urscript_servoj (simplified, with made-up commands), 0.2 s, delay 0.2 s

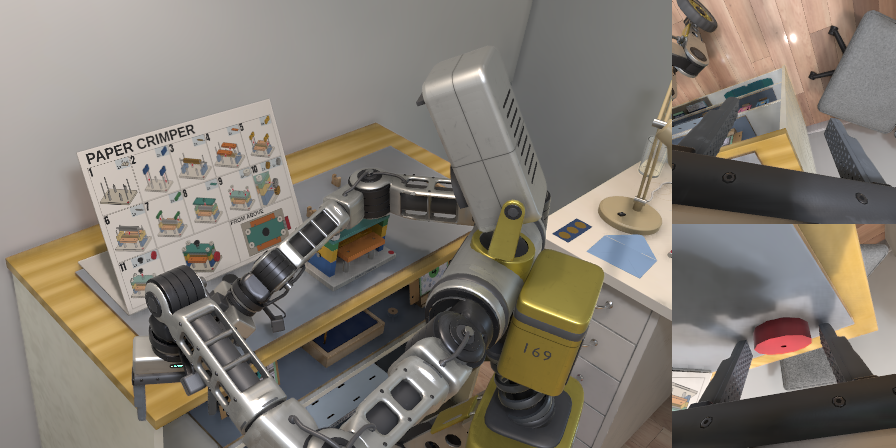R joints 82 -6 -96 76 -127 51 48, 492 210 26, 46 49 -74, -73 68 0, 67. L joints 116 84 -96 103 -83 109 -33, 359 442 170, 0 0 -100, 79 61 0, 86. Torso joints 327. Base. Camera -96 1053 1016, 31 -77 -56, -89 -44 10
right: servoj([1.4269, -0.0986, -1.6719, 1.3298, -2.2175, 0.8910, 0.8386])
right: rq_move(99)
left: servoj([2.0302, 1.4656, -1.6737, 1.7918, -1.4408, 1.9015, -0.5681])
left: rq_move(56)
set_torso([0.327])
set_base([0.000, 0.000, 0.0000])

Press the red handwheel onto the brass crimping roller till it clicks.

right: servoj([1.4264, -0.0988, -1.6724, 1.3300, -2.2188, 0.8906, 0.8396])
right: rq_move(192)
set_base([0.000, 0.000, 0.0002])
